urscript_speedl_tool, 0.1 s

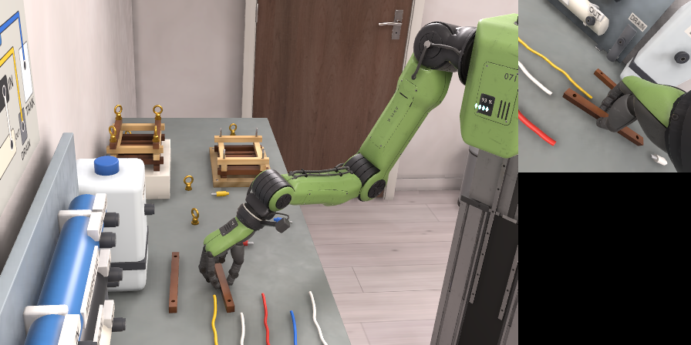R -41 767 1063, 1 100 -1, -96 0 -27, 13, tips 15 34 125, 21 62 126, 4 61 126, -10 40 66. Base. Camera 784, 2 43 90, 100 -5 0

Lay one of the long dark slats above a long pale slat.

speedl(in_tool([0.001, 0.000, -0.080, 0.00, 0.00, 0.00]), a=5)
rq_move(255)
set_thumb([0.000, 0.000, 0.000])
set_index([0.000, 0.000, 0.000])
set_middle([0.000, 0.000, 0.000])
set_ring([0.000, 0.000, 0.000])
set_base([0.000, 0.000, 0.00])
